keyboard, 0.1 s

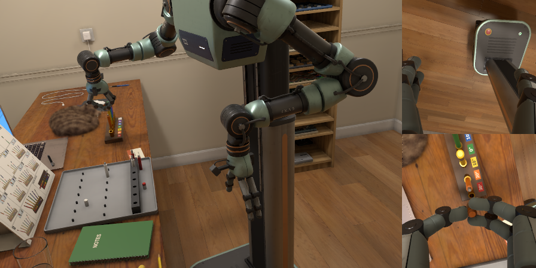R -464 508 1529, 0 94 35, 100 1 -3, 0, tips 0 -9 129, 12 8 131, -12 5 130. L 56 588 874, 0 100 0, -38 0 92, 126, tips 0 75 145, 12 -74 147, -12 -74 147. Base. Camera 1429, -4 40 92, 100 9 0

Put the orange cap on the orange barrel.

R> w1
